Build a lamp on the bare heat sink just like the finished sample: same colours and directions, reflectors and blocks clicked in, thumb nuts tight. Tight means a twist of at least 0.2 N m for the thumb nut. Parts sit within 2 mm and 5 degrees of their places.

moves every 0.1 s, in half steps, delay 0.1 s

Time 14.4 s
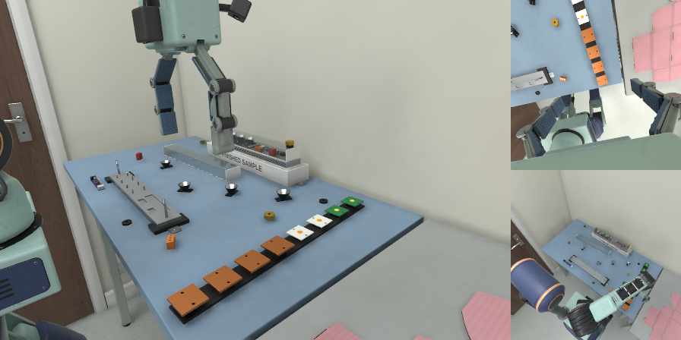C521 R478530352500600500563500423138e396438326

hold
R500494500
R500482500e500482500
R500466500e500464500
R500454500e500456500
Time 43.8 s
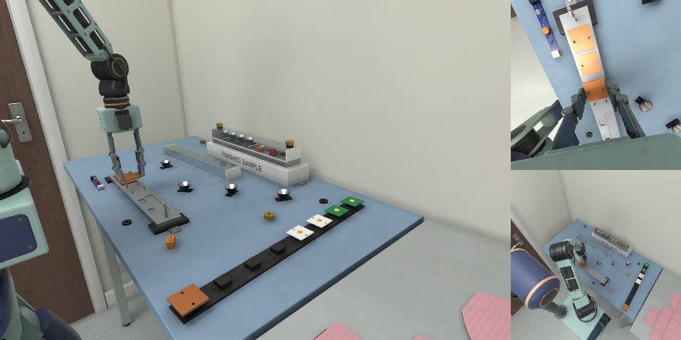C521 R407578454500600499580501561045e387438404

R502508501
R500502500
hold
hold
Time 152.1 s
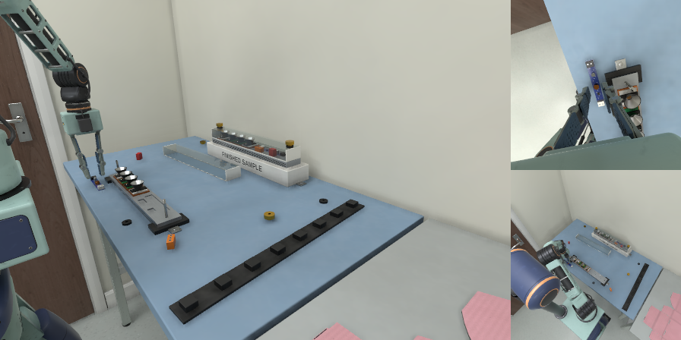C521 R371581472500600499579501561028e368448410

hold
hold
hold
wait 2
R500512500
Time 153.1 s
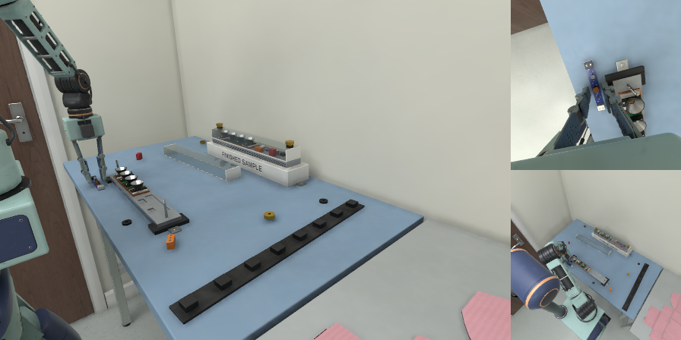C521 R371586472499600500579501561028e368451412

hold
hold
R500500500500500500472
hold
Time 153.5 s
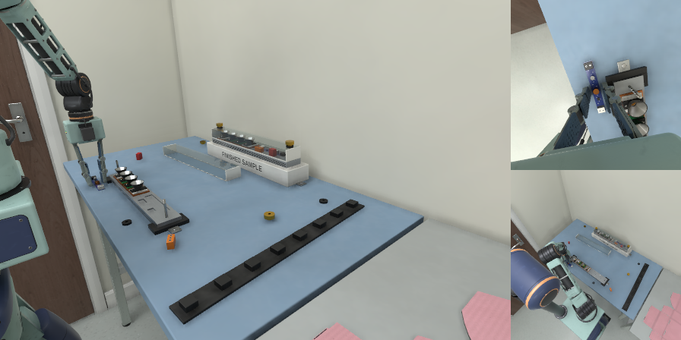C521 R371587472499600500579501561025e368451413

hold
hold
hold
hold
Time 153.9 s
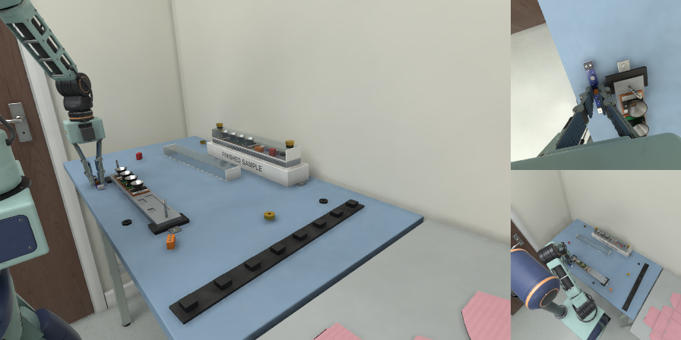C521 R371587472499600500579501561012e368451413

hold
hold
R500486500
R501470498
R501450498
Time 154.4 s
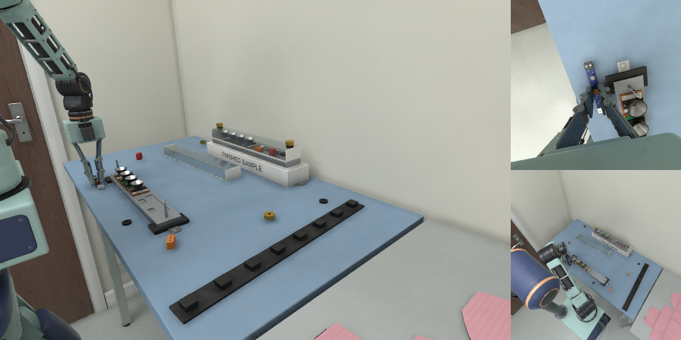C521 R371586472499600500579501561012e368451412

R501438498500502500500
R504430498500504500500
R509434494498512499500e501470465
R520444484498530499500e499472466
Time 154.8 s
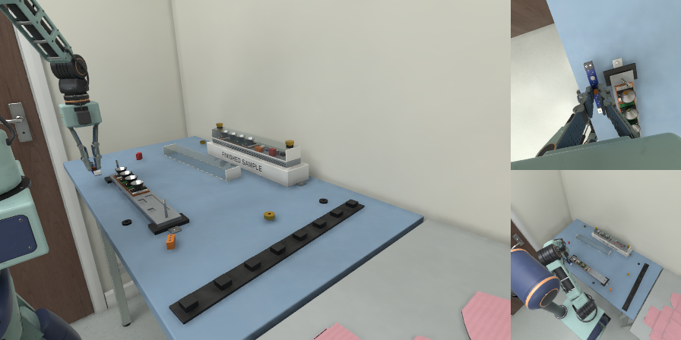C521 R371572472499600500581500559012e370442404

R533458476500550500500e500474467
R542476468500562500500
R545492467498564499500
R544502466498566499500
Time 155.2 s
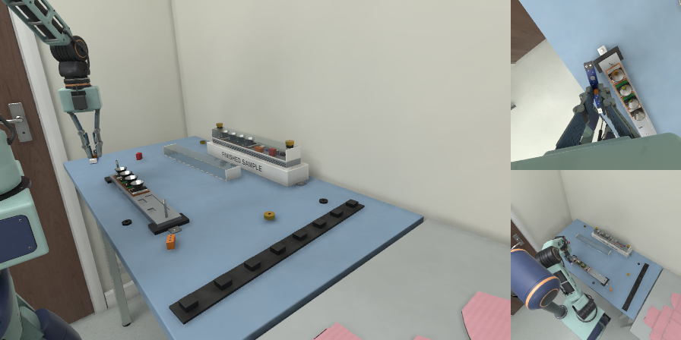C521 R379564466500600500597500524012e370437397

R544504466500564500500
R545506465500564500500
R546508466500566500500e496496492
R545508467498566499500
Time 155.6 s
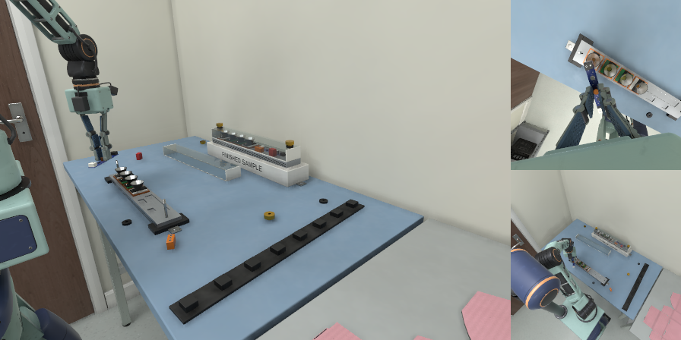C521 R389565459500600500597500474012e371435395

R544506466498564499500
R544506466500564500500
R544506466500564500500
R546506466498566499500
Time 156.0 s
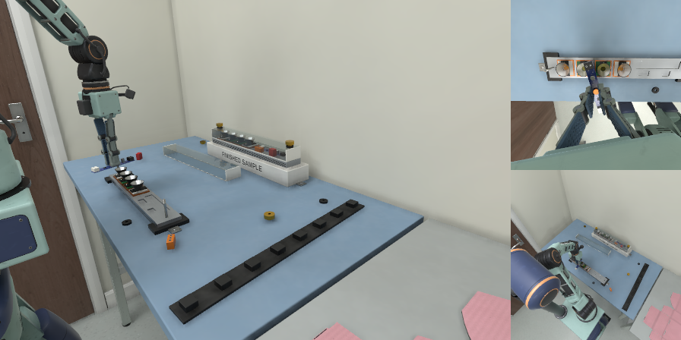C521 R398566452500600500576500435012e371435394

R544508466498566499500e493504503
R544508466500566500500e493504503
R544506466501564498500e495504504
R546506466499564497500e498504506
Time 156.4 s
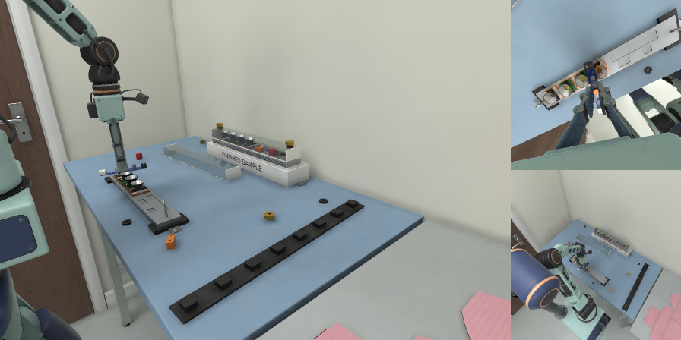C521 R408567445500600500535500406012e371435394

R545508467498564499500e501508510
R546508466500566500500e501510513
R545506465500566500500e500508514
R544506466498566499500e501510517
